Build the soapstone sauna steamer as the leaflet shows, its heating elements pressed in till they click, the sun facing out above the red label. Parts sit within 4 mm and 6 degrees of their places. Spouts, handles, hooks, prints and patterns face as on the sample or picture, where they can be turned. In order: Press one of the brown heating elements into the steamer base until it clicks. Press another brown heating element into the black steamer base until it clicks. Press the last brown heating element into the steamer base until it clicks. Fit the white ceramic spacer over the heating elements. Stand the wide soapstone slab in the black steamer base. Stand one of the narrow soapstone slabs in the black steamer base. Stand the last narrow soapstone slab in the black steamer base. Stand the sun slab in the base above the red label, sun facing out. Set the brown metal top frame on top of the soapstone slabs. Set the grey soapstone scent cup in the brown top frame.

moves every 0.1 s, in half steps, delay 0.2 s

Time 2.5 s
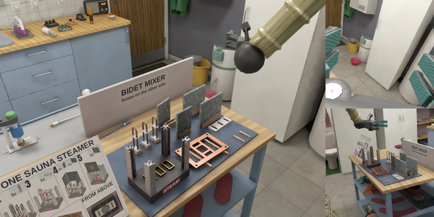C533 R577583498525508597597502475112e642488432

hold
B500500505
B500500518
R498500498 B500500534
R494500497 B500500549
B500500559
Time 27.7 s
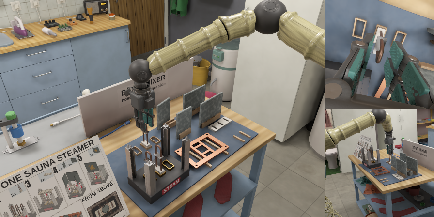C533 R480664480501600499574499568028e590562494

R500510498
hold
hold
R500500500500500500472
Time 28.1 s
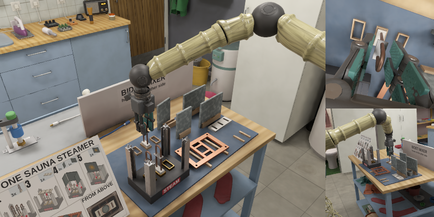C533 R480668479501600499574500568028e589565494

hold
hold
R500498500
hold
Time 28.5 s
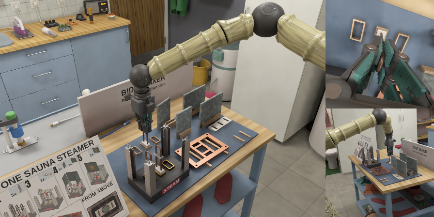C533 R480668479501600499574500568006e589565494

hold
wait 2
R500482500
R500462498
R500440498
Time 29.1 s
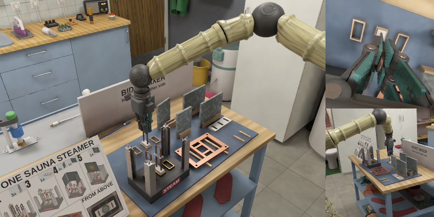C533 R480668480501600499574499568005e589565494

R500422498
R502406498
R505396494
R508392485
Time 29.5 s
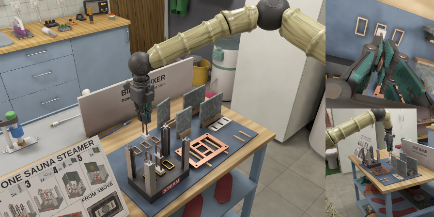C533 R480654479501600499574500568005e592559494

R512396477
R520402466
R527410452500500500500
R537422437e530438483
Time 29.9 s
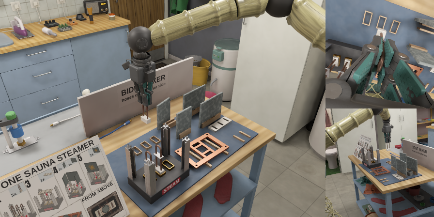C533 R482631476501600499574500568005e597547492

R544438426
R549460419
R551484413
R551510413500498500500
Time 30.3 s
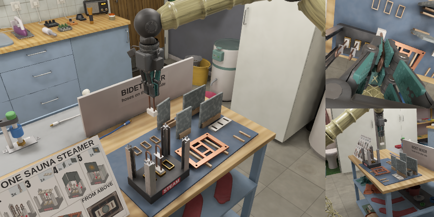C533 R490615461500600500574500568005e604534488

R546534420
R534554439
R522570460498500498500
R512584481
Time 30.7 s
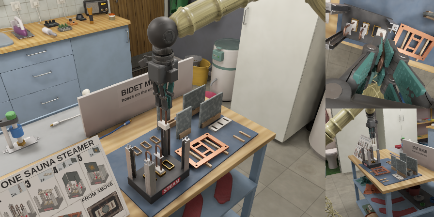C533 R500619443500600501573500568005e608527486

R505592492
R500590498
R500582500
R500562500
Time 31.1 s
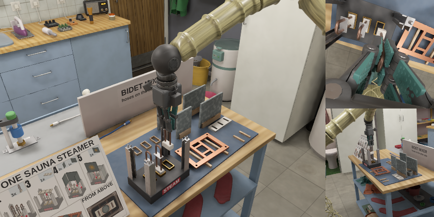C533 R503637439501600500573499568005e603532486

R500538500
R500518500
hold
hold
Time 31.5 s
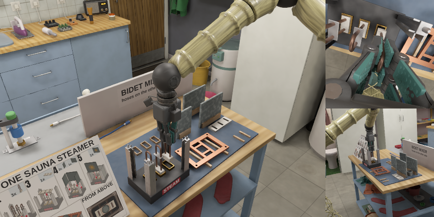C533 R503650439501600500573499568005e598538487

hold
R500510498
R500522498498500500500
R500524500
R500518500
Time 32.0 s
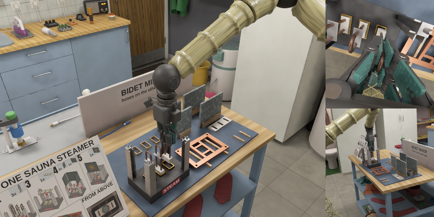C533 R503651439501600500573499568005e598539487

R502514498
R500514498
R500514500
R500514500
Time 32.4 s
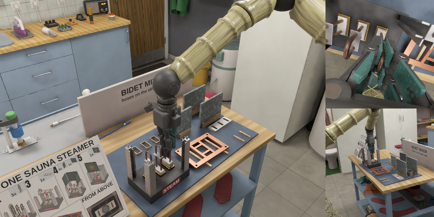C533 R503656439501600499573500568005e597542488

R500512500
R500514500
R500520500
R500526500
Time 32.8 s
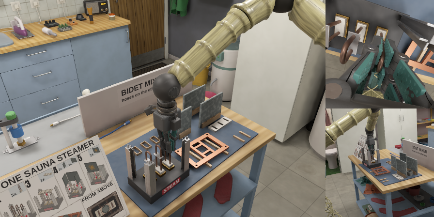C533 R503658439501600499573500568005e596543488

hold
hold
R500518498
R500510498
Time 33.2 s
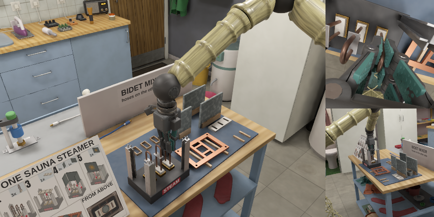C533 R503658439501600499573500568005e595543488

R500502498
R500494498
hold
R500492500
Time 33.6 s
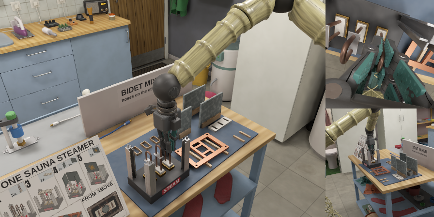C533 R503658439501600499573500568005e596543488

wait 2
R500496500500502500516
hold
R500500498
hold
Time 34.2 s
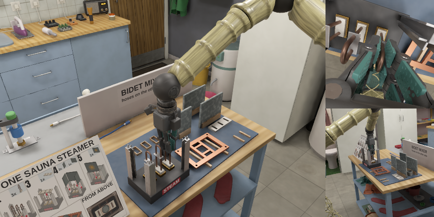C533 R503658439501600499573500568010e596542488

R500502500
hold
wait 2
R500482500
R500462500
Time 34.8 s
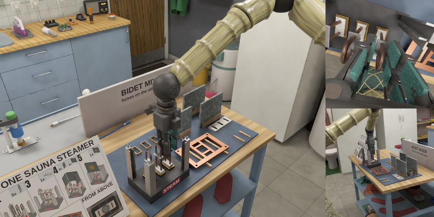C533 R503658439501600499574500568022e596542488

R502440498
R504430500500498500500
R511430513500490500500
R522442524500482498492
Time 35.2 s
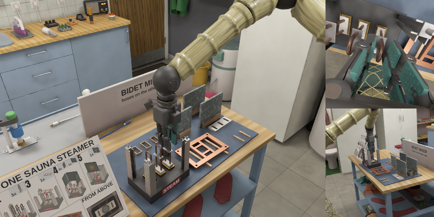C533 R503652439501600499574500568022e599539488

R534462540500474498500
R543482553500470500500
R550500561500466500500
R552512564500464500500
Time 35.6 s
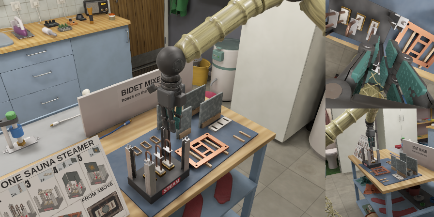C533 R507637444501600499564500577014e608535492

R554524564500464498500
R554530564500464498500
R552532564500464500500
R550534561500464500500
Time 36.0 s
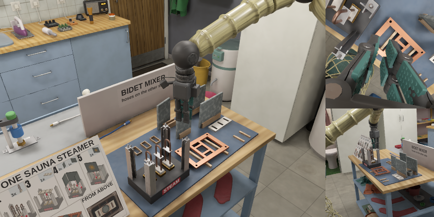C533 R519640458501600500541500591014e622539502

R548536559500464500500
R548538559500464498500
R548540559500464498500
R548542557500464500500
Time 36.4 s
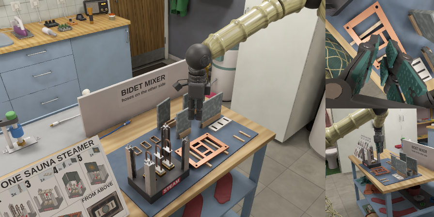C533 R531647472501600499514501599014e635546512

R548544557500464500500
R548544557500464500500
R547544555500464500500
R547544555500464500500e556544524
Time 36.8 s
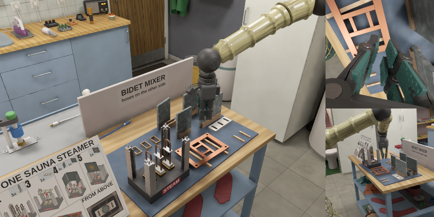C533 R542657485501600499486501599014e648554519

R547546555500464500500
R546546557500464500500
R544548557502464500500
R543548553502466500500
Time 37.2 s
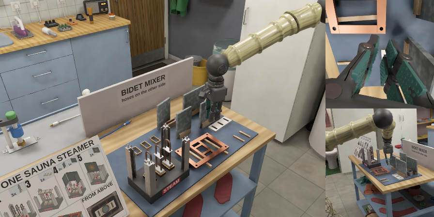C533 R553667497501600499459501591014e660563524

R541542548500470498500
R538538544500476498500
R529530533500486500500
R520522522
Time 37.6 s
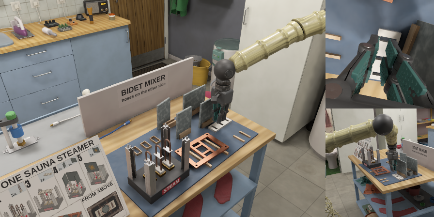C533 R563677509501600499437501578014e670570526

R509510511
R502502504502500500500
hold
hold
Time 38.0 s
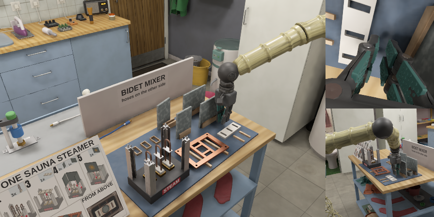C533 R568683514501600499432502574014e675574527

R503498492496500504500
R505498486491500509500
R512496481486500515500
R515496473480500518540
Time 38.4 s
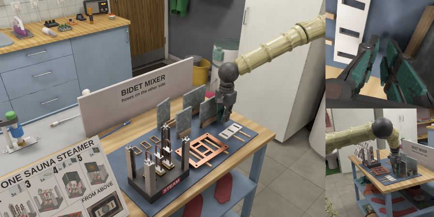C533 R568683514500600498432501574014e676574527

R517496468476500522540
R518496466475500526540
R517498468475500524532
R515496473478500520500
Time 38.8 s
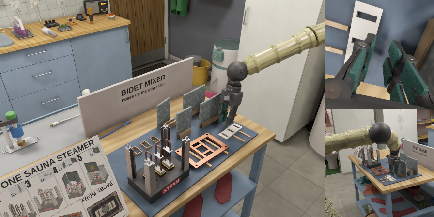C533 R571682508486598485432502573035e689579527

R512496481484500516500
R509498487489500511500
R505498492
R500500496498500502500
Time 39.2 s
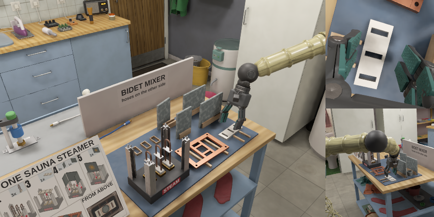C533 R574681503471591471432502573067e703587525

hold
hold
R498512498502498500500
R498526498
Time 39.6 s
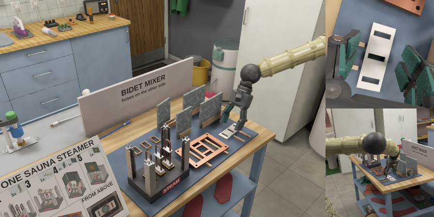C533 R574681502469589468432502573067e705588525

R500528498502500500500
R502522498
R500512498
hold
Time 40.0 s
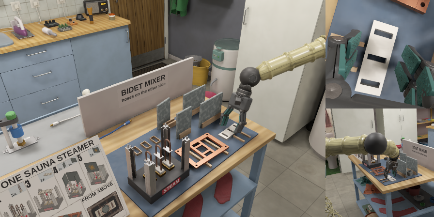C533 R574685502469590469431501573067e704589525

hold
R500498500500500500460
R500498500500500500460
R500500500500500500460
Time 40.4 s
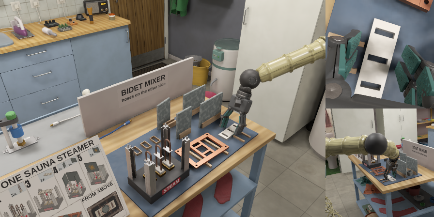C533 R574687501469590469431501573067e703589526

R500500498500500500460
R500500498500500500490
R500500500500500500490
R500500500500500500490
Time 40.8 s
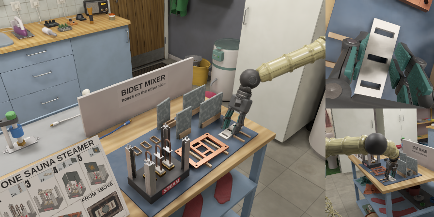C533 R574687502469590469431501573044e703589526

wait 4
R498482498
R498460498
R494436495
R489418487
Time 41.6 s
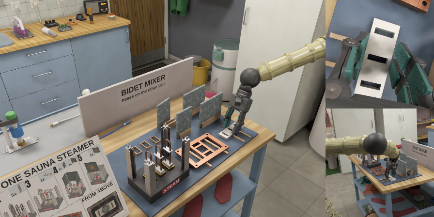C533 R574684502469590469431501573044e704589525

R474410475e488476499
R460410462
R447420450
R441426444
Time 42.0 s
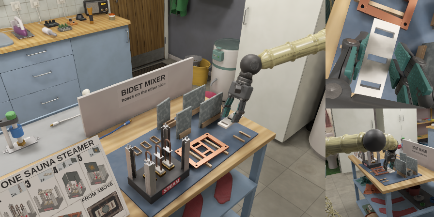C533 R570667498469590469431501573044e705584525

R436434439
R432442437500500500500
R430448437
R428452434
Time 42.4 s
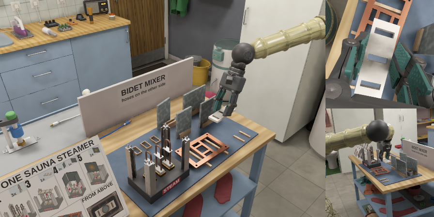C533 R557651486469590469431501573044e692574526

R427456430
R425460430
R425464430
R425468430
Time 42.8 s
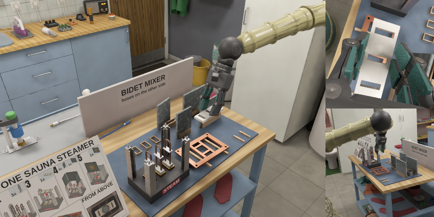C533 R540641471469590469431501573044e672564525

R425472428
R423476428
R421480426
R423486428
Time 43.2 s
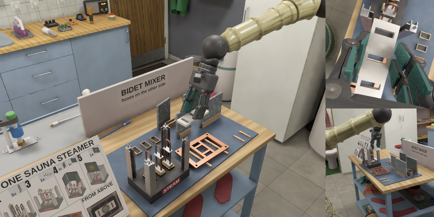C533 R523634456469590469431501573044e651556520

R423494428
R423500428
R432512437
R445524450
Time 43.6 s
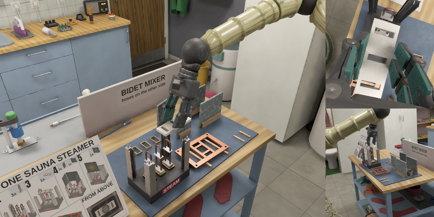C533 R505632440470590469431502573044e629551512

R465530470
R483528486
R496518496
hold
